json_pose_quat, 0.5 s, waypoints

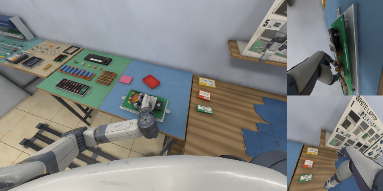R 410 -450 366, 0 0 -100, 62 -79 0, 96, tips 15 -12 123, 21 106 124, 4 106 125, -13 107 122, -28 104 102. L 451 -3 56, 63 60 -50, -68 73 1, 14, tips 15 -27 124, 15 -67 126, 6 -43 73, -10 -40 66, -21 -39 60. Base. Head -5 54. Camera 123 -7 561, 59 -5 -81, -9 -100 0
{"right": {"position": [0.410, -0.450, 0.366], "rotation": [0.001, -0.945, -0.327, -0.001], "gripper": 0.096, "thumb": [0.015, -0.012, 0.123], "index": [0.021, 0.106, 0.124], "middle": [0.004, 0.106, 0.125], "ring": [-0.013, 0.107, 0.122], "little": [-0.028, 0.104, 0.102]}, "left": {"position": [0.451, -0.003, 0.056], "rotation": [0.465, -0.317, 0.805, 0.187], "gripper": 0.014, "thumb": [0.015, -0.027, 0.124], "index": [0.015, -0.067, 0.126], "middle": [0.006, -0.043, 0.073], "ring": [-0.010, -0.040, 0.066], "little": [-0.021, -0.039, 0.060]}, "base": [0.000, 0.000, 0.000], "head": [-0.089, 0.941]}

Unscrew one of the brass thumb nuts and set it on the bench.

{"right": {"rotation": [0.000, -0.943, -0.332, -0.001]}, "left": {"position": [0.452, -0.001, 0.056], "rotation": [0.500, -0.067, 0.863, 0.039], "gripper": 0.013, "middle": [0.006, -0.044, 0.074], "ring": [-0.010, -0.040, 0.065]}, "head": [-0.085, 0.940]}
